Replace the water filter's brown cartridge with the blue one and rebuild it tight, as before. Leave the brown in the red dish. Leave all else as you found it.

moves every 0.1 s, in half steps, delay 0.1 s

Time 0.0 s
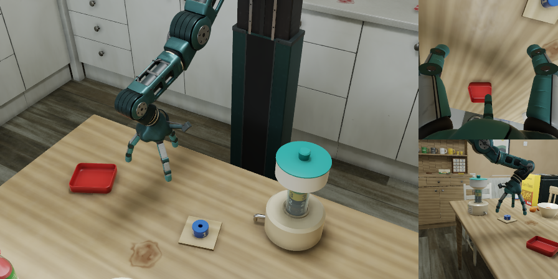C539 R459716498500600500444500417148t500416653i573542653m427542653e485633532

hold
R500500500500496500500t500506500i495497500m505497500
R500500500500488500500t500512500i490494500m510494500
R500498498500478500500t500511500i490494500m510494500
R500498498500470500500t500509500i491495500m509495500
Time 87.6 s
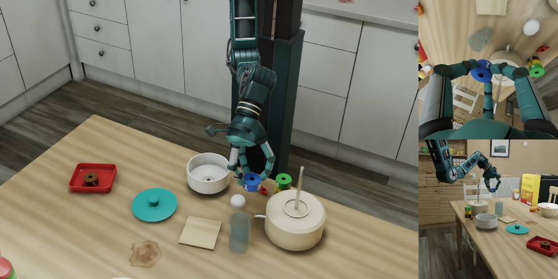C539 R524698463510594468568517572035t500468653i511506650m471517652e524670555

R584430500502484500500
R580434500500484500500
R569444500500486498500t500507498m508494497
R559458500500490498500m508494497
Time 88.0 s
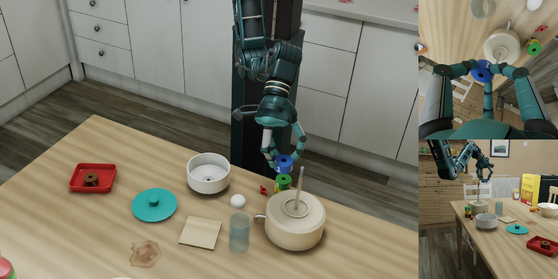C539 R542683463513595470558517580035t500468653i511506650m471517652e530667549

R551484500500490498500m508494497
R547510501500492500500m508494498
R543522500500492500500m508494498
R536522501500494500500m508494497
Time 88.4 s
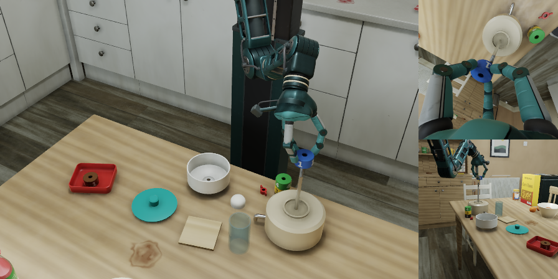C539 R554681463515595472553516583035t500468653i511506650m471517652e534665546

R522514500500496498500m508493497
Rm508493497
Rm508493497
Rm508493497
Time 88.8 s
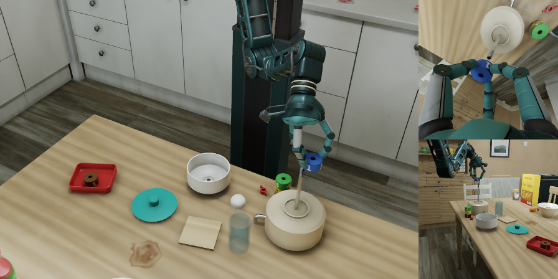C539 R558684463517595472551516585035t500468653i511506650m472516652e536665547

Rm507493497
Rm507493497
Rm507493497
Rm507493497
Rm507493497
Rm507493498
R496500501m507493498
R480502506m508493497
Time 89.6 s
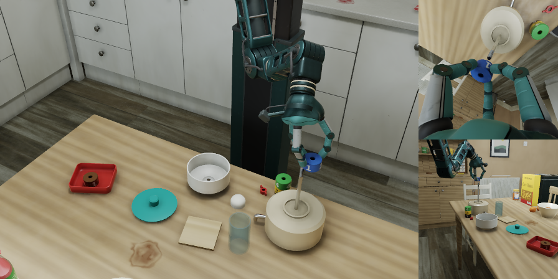C539 R557684463517595472551516585035t500468653i511506650m471516652e536665547

R467506512m508493497
R475512511m508493497
R491520504m508493497
R498526500m508493497
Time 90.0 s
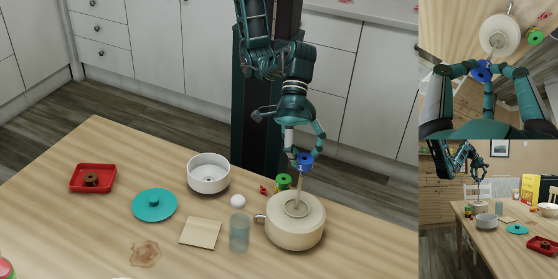C539 R553685465517595472551516585035t500468653i511506650m471516652e533667549

R500534500m507493497
R500552500m507493497
R500570500m507493497
R500584502m507493497
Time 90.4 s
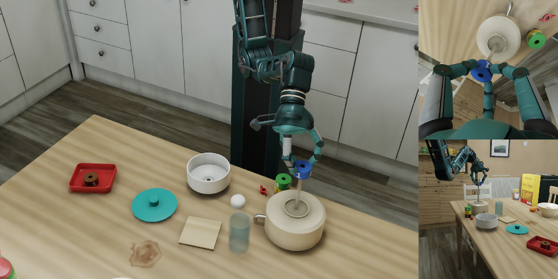C539 R553693464517595472551516585035t500468653i511506650m471516652e532668552

R500588500i498498499m507493497
R500586500m507493497
R500580500m507493497
R500564502m507493498
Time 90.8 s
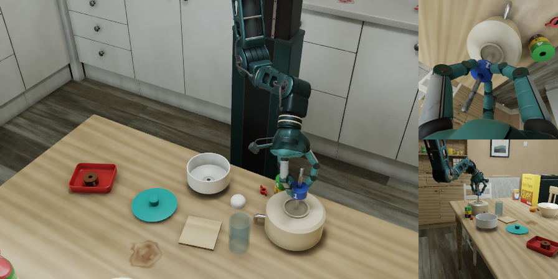C539 R553712464517595473551516585035t500468653i511506650m471516652e530670557

R500544502m507493498
R500528500m507493498
R500520500m508492497
Rm508492497
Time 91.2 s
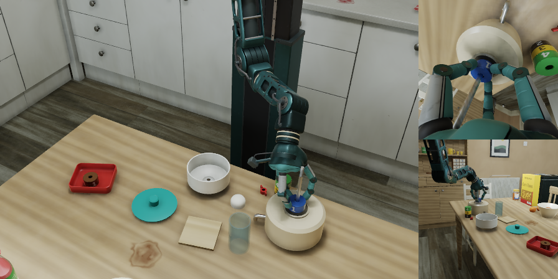C539 R553723465517595472551516585035t500468653i511506650m471517653e530670558

R500502500m508492497
Rm507492497
Rm507492497
Rt500495500i502501500m497502500
hold
Rt500495500
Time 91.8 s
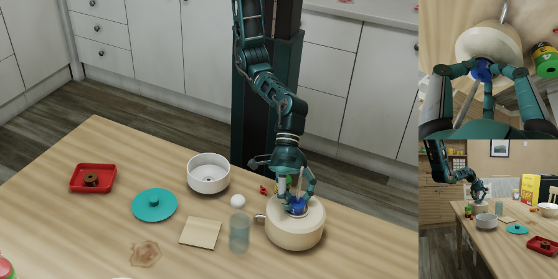C539 R553724465517595472551516585037t500467653i511507650m471517653e530670558

Rt500495500i502501500m497502500
Rt500495500i503502501m497502500
Rm497502500
Ri501501501m497502500
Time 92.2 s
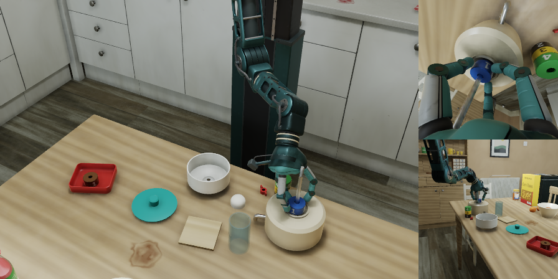C539 R552724465517595472551516585046t500460653i514508650m467519653e530670558

Rt500499500i500500501m497502500
hold
hold
R500482500
R500462500i500500501
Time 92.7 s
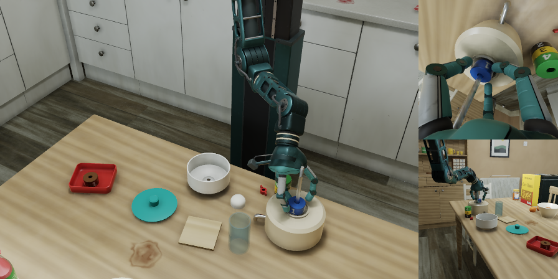C539 R552724465517595472551516585051t500458653i515508652m463521653e530670558

R500442500i500500501
R500426500
R500418500
R500418500
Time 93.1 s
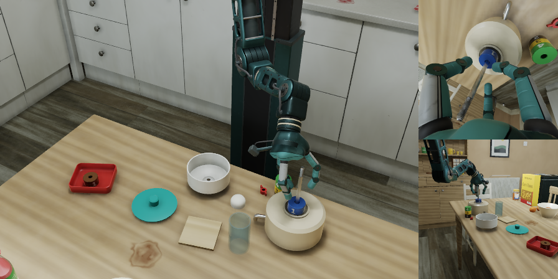C539 R553710465517594472551516585051t500458653i515509653m463521653e530670557

R500418500i501500500
R500420500
R500428498
R500444500
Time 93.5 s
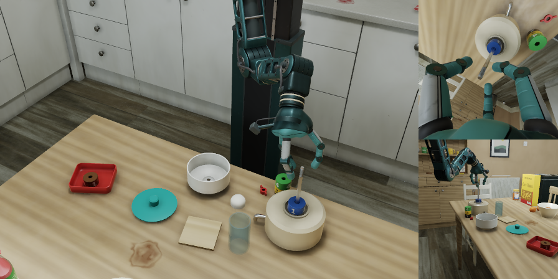C539 R553692465517594472551516585052t500458653i515509653m463521653e532669553

R498472512
R497504524500498502500
R494536540
R493558554500498500500
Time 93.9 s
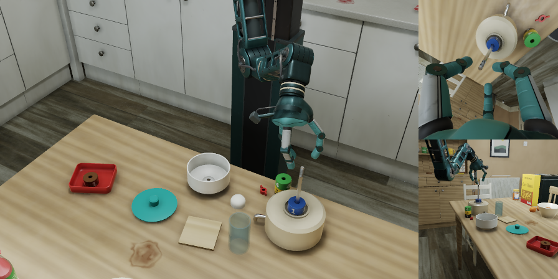C539 R552689468516595472550517585052t500458653i516509653m463521653e532668553

R492572562500496498500
R490578561
R490580561500496500500
R492578562
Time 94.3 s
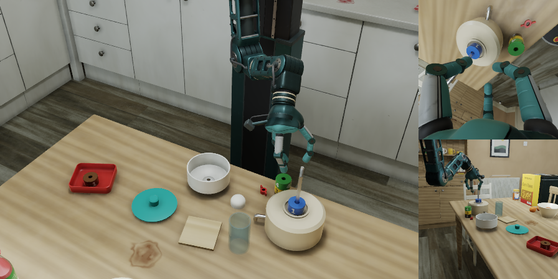C539 R550704481518595473548516586052t500458653i516509653m463521653e527673568

R492576560500498500500
R493572556500498500500
R494554542500498500500
R497536528500498500500
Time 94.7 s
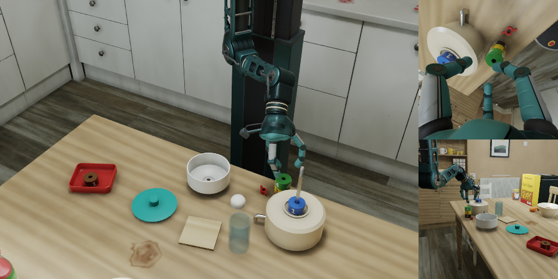C539 R549720494518595473546516587052t500458653i516509653m463521653e521674583

R497518514
hold
hold
hold
R500500500
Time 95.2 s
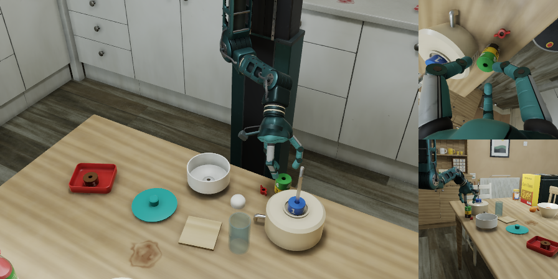C539 R548724496518595473546516587052t500458653i516509653m463521653e519674587

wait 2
R500518500
R500536500
R500550500
R500556498
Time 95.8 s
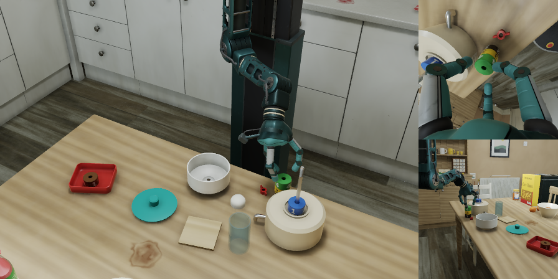C539 R548728496518595473546516587052t500458653i516509653m463521653e519674587

R498560500
R498560500
R500552500
R500540500
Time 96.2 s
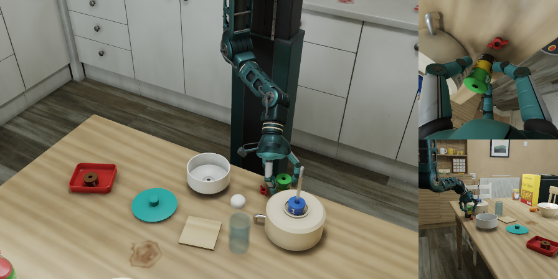C539 R548740496518595473546516587052t500458653i516509653m463521653e520674586

R500522500
hold
R500500502
R500500502
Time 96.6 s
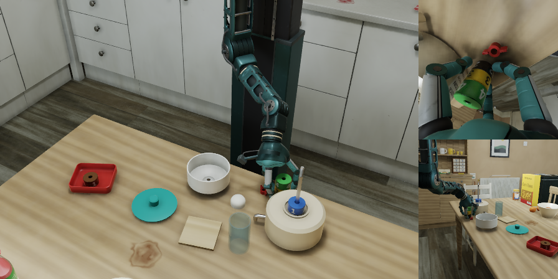C539 R548746496518595473546516587052t500458653i516509653m463521653e520674584

Rt500503500i502501500m503499500
Rt500509500m507496500
Rt500512500m511494500
Rt500512500m511494500
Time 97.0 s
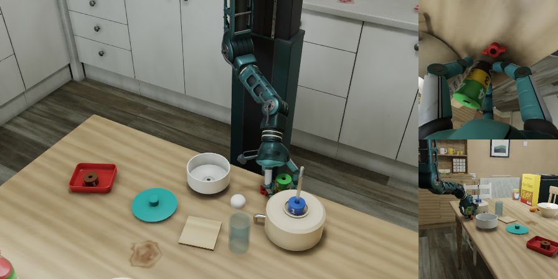C539 R548746496518595473546516587048t500461653i517510653m466520653e520674585

Rt500512500m511494500
Rt500503498i495497498m504498498
Rt500505497i491495496m508495496
Rt500506496i491495496m510495495
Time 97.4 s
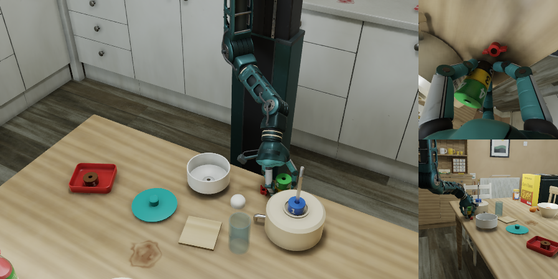C539 R548746496518594473546517587040t500469654i516509652m470517654e520674585

hold
Ri498499499m508495497
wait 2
R500492500
R500480500
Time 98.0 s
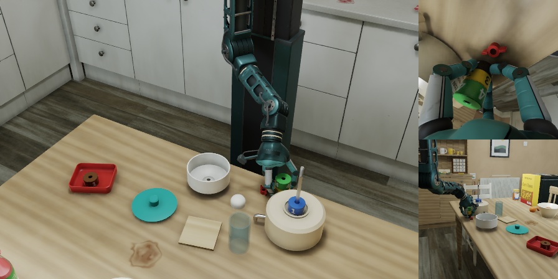C539 R548746496518595473546516587035t500468652i511506650m471517652e520674585

R500454500
R500428498
R501408494500502500500
R502400488
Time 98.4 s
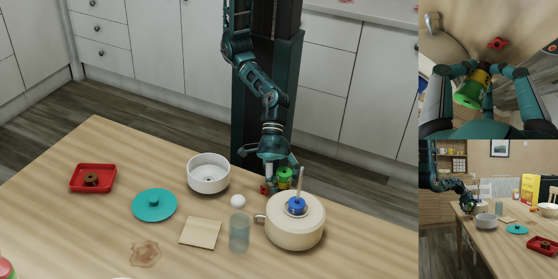C539 R548737496518595473546517587035t500468652i511506650m471517652e519674586

R506398479500502500500
R510402469500502500500
R512404462500502500500
R513406456
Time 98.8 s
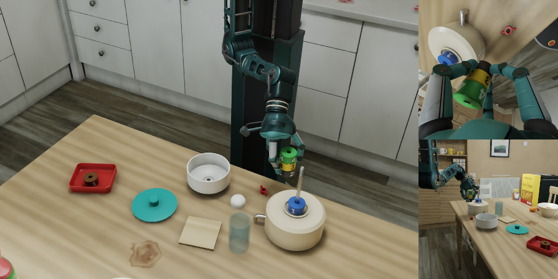C539 R549715492517595472547517586035t500468652i511506650m471517652e521674582

R514408452500502500500
R514410450
R514412450500502500500
R514416452m508494497
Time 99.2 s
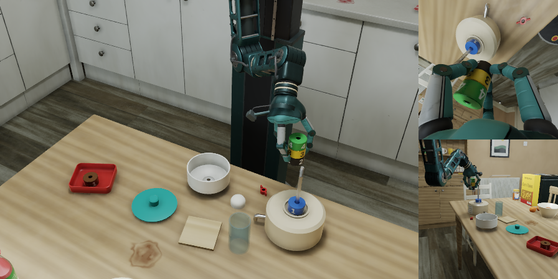C539 R552695482517595472549517586035t500468652i511506650m471517652e528673567

R513430458500502498500m508494497
R509452465m507494497
R509484463500502500500m507494497
R513512456m507494497
